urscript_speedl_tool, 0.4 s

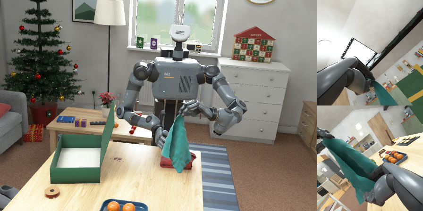R 134 726 1472, 85 26 -46, -48 0 -88, 26, tips 17 25 124, 25 68 125, 6 68 124, -14 66 121. L 150 536 1418, -89 40 -23, 39 92 10, 0, tips 14 -46 120, 24 -52 124, 6 -56 124, -13 -49 121. Base. Camera 917, 2 34 94, 100 -7 0

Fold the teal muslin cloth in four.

speedl(in_tool([0.000, 0.003, 0.002, 0.00, 0.00, 0.00]), a=5) # right
rq_move(198) # right
set_thumb([0.000, 0.005, 0.000]) # right
set_index([-0.001, -0.005, 0.001]) # right
set_middle([0.000, -0.006, 0.000]) # right
set_ring([0.001, -0.001, -0.001]) # right
speedl(in_tool([0.000, 0.000, 0.000, 0.00, 0.00, 0.00]), a=5) # left
rq_move(255) # left
set_thumb([0.000, 0.000, 0.000]) # left
set_index([0.000, 0.000, 0.000]) # left
set_middle([0.000, 0.000, 0.000]) # left
set_ring([0.000, 0.000, 0.000]) # left
set_base([0.000, 0.000, 0.000])
